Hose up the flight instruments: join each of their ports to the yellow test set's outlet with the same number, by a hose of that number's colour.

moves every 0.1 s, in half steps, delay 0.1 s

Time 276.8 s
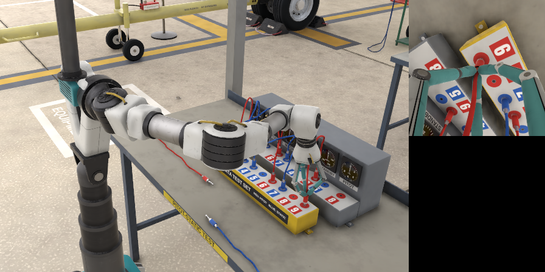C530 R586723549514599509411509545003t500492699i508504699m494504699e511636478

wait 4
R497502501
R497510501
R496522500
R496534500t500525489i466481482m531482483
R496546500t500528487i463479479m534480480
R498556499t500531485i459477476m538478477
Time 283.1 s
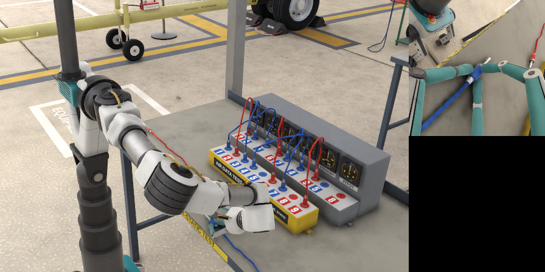C530 R510751542458561567557461572016t500487699i512507700m487509700e481649453

Rt500502499i497498498m503497498
Rt500507498i494497497m507494496
Rt500509498i492496496m511492496
Rm510492496
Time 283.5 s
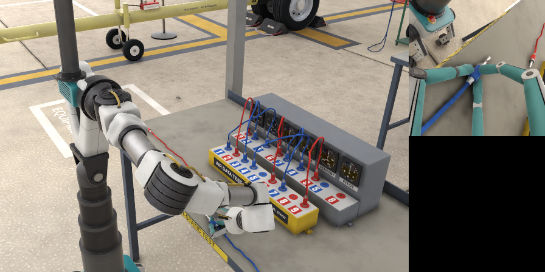C530 R510751542458561567557461572012t500488699i509505699m488509699e481649453

Rt500507498i492495497
Rm509491496
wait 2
R498456504
R500412504
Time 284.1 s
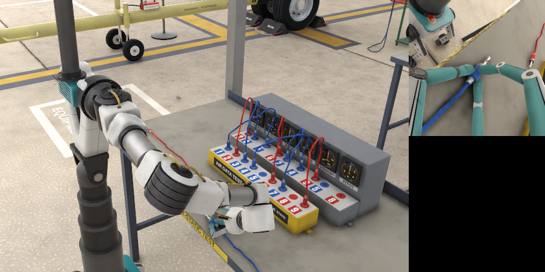C530 R510751542458561567557461572011t500488699i509505698m488509699e481649453

R504362511500498496500t500506498i497498499m508492497
R505338513500496491500t500505498i499500500m506493497e429506467
R508324520500494482500t500506498m507492497
R509320522502492474500i497499499m508492496
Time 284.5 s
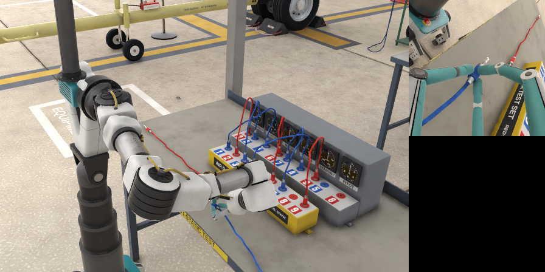C530 R511730544459563566555459573011t500488699i507504698m488509699e472649449

R508318524502488465500t500508497i496498498m509491496
R508318524502482456500m510491496e477510493
R507318526501478449500i496498499e496512500
R510320525500474442500e516510508
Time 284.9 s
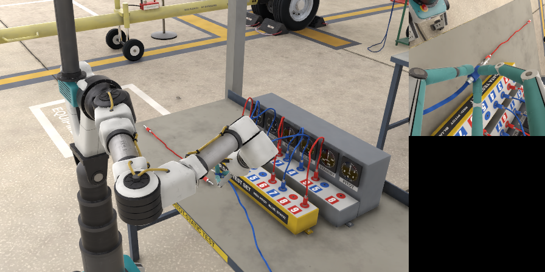C530 R514701548468571563540449576011t500488699i507504698m488508699e464650446

R517322524497466434500e539498512
R528332520493460423500e554492518
R555378505490450412500e556488523
R582436487484444407500
